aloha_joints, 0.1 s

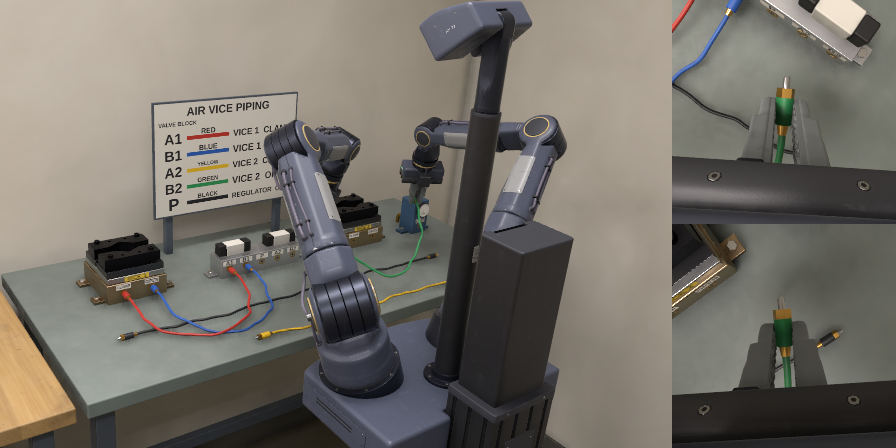R joints 54 33 58 87 -63 65 46, 537 -416 167, 29 -17 -94, -50 -87 0, 12. L joints -24 54 26 70 -58 77 90, 548 -57 166, 31 17 -93, 48 -88 0, 13. Torso joints 527. Base. Camera -858 959 861, 73 -57 -38, -59 -80 7
[-0.426, 0.950, 0.459, 1.214, -1.011, 1.343, 1.575, 0.11, 0.936, 0.576, 1.018, 1.511, -1.099, 1.140, 0.795, 0.11, 0.527, 0.000, 0.000, 0.000]

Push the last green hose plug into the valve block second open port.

[-0.395, 0.972, 0.479, 1.245, -1.047, 1.261, 1.457, 0.00, 0.934, 0.635, 1.054, 1.538, -1.140, 1.112, 0.704, 0.00, 0.529, 0.000, 0.000, 0.000]
